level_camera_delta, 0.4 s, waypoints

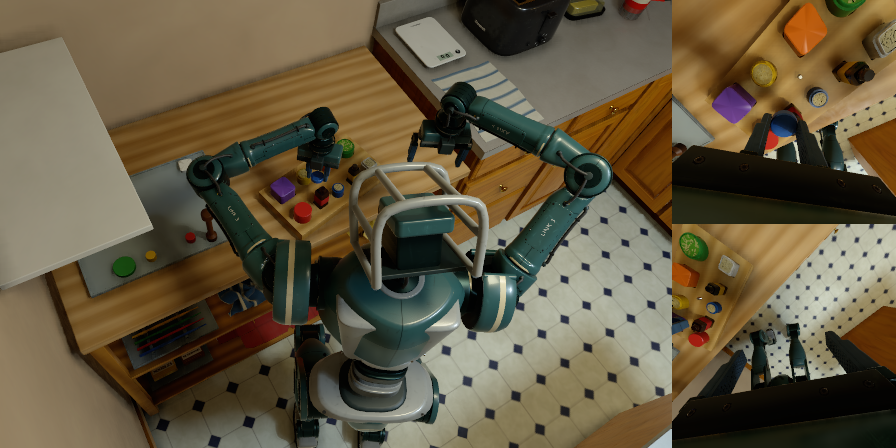R 342 1008 816, 0 100 1, 100 0 0, 110. L 62 1166 869, 0 100 0, 98 0 -21, 35. Base. Camera 1299, 8 85 52, 100 -10 0

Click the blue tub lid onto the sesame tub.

R500500500 L562529516500500499465 B500500500
